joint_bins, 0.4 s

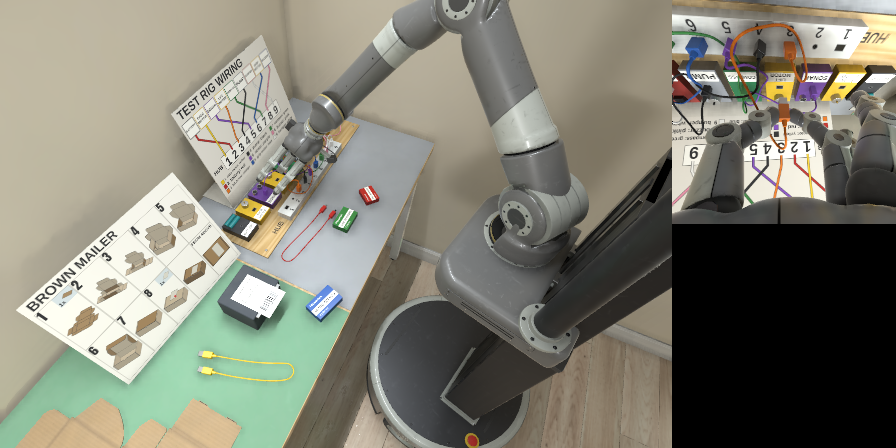R joints 21 43 26 108 -15 4 -98, 714 60 923, 48 23 -85, -28 95 10, 8, tips 0 -17 175, 30 95 176, 0 15 178, -30 96 176. Torso joints 814. Base. Camera 64 595 1777, 37 -44 -82, -76 -65 0

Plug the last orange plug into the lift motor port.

115 149 118 107 127 123 132 0 128 128 128 128 128 128 128 128 128 128 128 128 128 128 128 128
